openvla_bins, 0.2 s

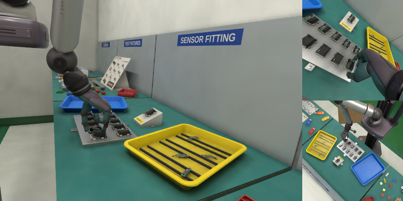R -186 90 626, -19 95 24, 87 6 48, 23, tips 15 23 125, 14 78 127, 7 44 74, -10 40 66, -22 39 60. Base. Camera 1096, 7 -97 -23

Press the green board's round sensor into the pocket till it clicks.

128 127 127 137 133 125 68 128 128 128 129 126 127 128 128 128 128 128 128 128 128 128 128 128 128
